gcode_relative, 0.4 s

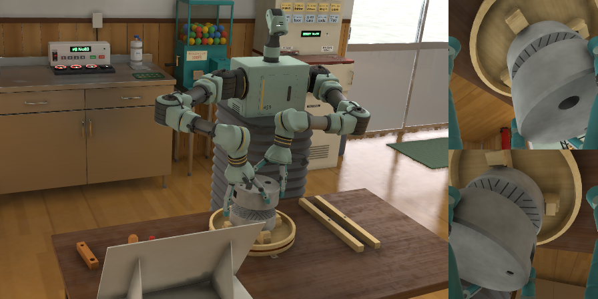R 487 -326 158, -12 24 -96, -59 -80 -13, 142, tips 0 -82 147, 71 41 146, -66 51 146. L 420 -182 156, 11 -24 -97, 99 -7 13, 142, tips 0 83 146, 71 -41 147, -67 -50 146. Base. Camera 1938 -1102 958, -84 40 -36, 41 91 7

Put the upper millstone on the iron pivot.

T1 G91 G1 X0.1 Y-0.9 Z0.1 A0.2 B-0.1 C0.6 S133.8
T2 G91 G1 X0.0 Y-1.1 Z-0.2 A0.0 B-0.3 C0.1 S134.9
T2 M100 (thumb) 0.0 -1.0 0.0
